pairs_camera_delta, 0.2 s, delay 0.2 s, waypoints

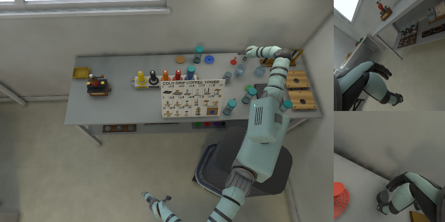R 625 -430 1697, 1 40 92, 40 -84 36, 41, tips 13 12 105, 18 66 106, 4 66 105. L -102 535 1318, 1 40 92, 81 53 -25, 51, tips 13 -8 105, 18 -71 106, 4 -71 105. Base. Camera 1419, -1 -40 -92

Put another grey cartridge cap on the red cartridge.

R: position x=+0 y=+5 z=+11 rotation rx=+0.1 ry=-0.3 rz=-0.7 grip=-20 thumb thumb_x=+0 thumb_y=+11 thumb_z=+0 index index_x=+0 index_y=-10 index_z=+0 middle middle_x=+0 middle_y=-10 middle_z=+0 | L: position x=-1 y=+0 z=+1 rotation rx=+0.2 ry=-0.3 rz=-0.3 grip=+1 thumb thumb_x=+0 thumb_y=+0 thumb_z=+0 index index_x=+0 index_y=-1 index_z=+0 middle middle_x=+0 middle_y=+0 middle_z=+0 | base forward=+0 left=+0 turn_left=+0.0
